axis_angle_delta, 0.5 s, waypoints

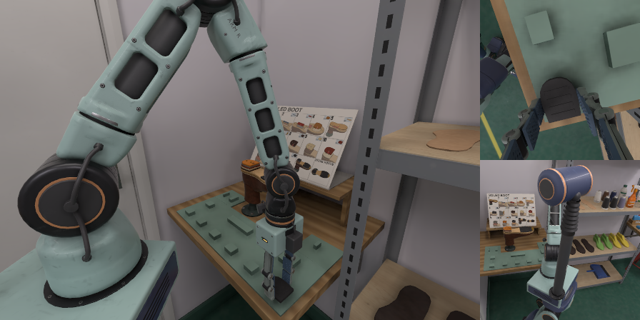R 178 -313 826, 0 -1 -100, 70 -71 1, 51. Base. Camera -234 -275 1284, 94 11 -32, 10 -99 -4

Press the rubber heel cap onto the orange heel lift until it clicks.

position: 0.4 0.1 2.1; gripper: 4.4
